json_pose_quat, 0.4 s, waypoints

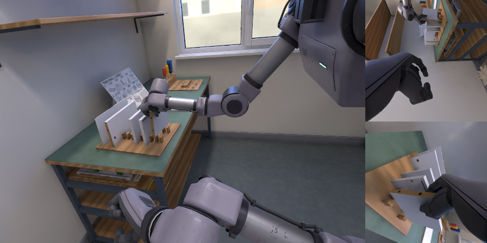R 645 -376 980, -4 -57 -82, 100 -2 -4, 10, tips 15 34 124, 21 59 125, 5 58 126, -12 56 122, -29 53 109. L 479 245 1026, 80 20 -57, -38 90 -21, 6, tips 16 -31 108, 22 -62 110, 5 -43 74, -11 -40 66, -27 -38 59. Base. Camera 227 471 1417, 27 -84 -47, -96 -25 -11
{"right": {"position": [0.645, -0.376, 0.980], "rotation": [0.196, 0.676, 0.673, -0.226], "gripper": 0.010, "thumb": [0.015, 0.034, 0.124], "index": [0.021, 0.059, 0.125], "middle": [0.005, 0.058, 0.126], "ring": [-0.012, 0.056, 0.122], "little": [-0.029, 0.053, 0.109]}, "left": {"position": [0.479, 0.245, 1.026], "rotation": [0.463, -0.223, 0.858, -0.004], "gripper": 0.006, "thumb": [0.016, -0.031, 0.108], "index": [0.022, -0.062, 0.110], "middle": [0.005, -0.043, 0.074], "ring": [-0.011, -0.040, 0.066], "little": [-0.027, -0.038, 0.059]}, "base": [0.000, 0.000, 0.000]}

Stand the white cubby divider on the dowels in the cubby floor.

{"right": {"position": [0.646, -0.376, 0.983], "rotation": [0.196, 0.679, 0.670, -0.225], "gripper": 0.000, "thumb": [0.020, 0.070, 0.104], "index": [0.019, 0.039, 0.116], "middle": [0.005, 0.046, 0.120], "ring": [-0.012, 0.051, 0.119], "little": [-0.030, 0.052, 0.109]}, "left": {"position": [0.480, 0.245, 1.026], "gripper": 0.007}}
